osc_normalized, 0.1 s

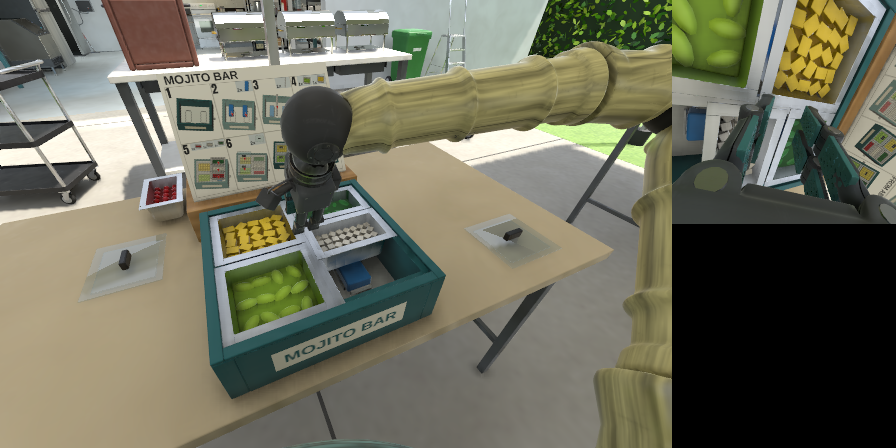R 563 -8 161, 44 13 -89, 86 24 46, 33. Base. Head -8 39. Camera 135 -13 482, 77 -11 -63, -14 -99 0

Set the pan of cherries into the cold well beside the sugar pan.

[0.037, 0.145, 0.001, 0.000, 0.000, 0.000, 0.41, 0.000, 0.000, 0.000, 0.000, 0.000]
